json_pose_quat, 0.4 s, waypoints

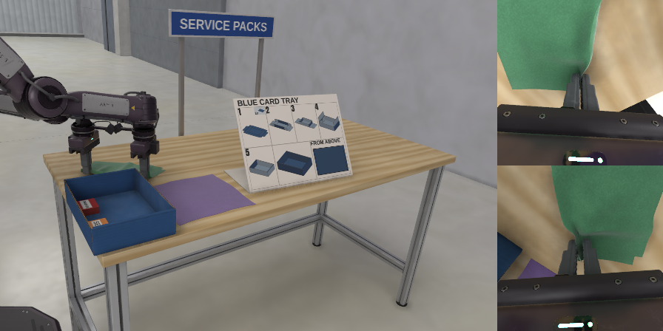R 547 -77 15, 0 1 -100, 64 77 1, 8. L 396 38 14, 0 1 -100, -64 -77 -1, 2. Base. Camera 145 -1212 533, 54 76 -37, 83 -56 7
{"right": {"position": [0.547, -0.077, 0.015], "rotation": [0.001, 0.337, 0.941, 0.005], "gripper": 0.008}, "left": {"position": [0.396, 0.038, 0.014], "rotation": [0.003, -0.941, 0.338, 0.000], "gripper": 0.002}, "base": [0.000, 0.000, 0.000]}

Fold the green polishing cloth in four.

{"right": {"position": [0.543, -0.080, 0.012], "rotation": [-0.002, 0.337, 0.941, 0.000], "gripper": 0.007}, "left": {"position": [0.396, 0.039, 0.012], "rotation": [0.003, -0.941, 0.337, 0.001], "gripper": 0.005}}
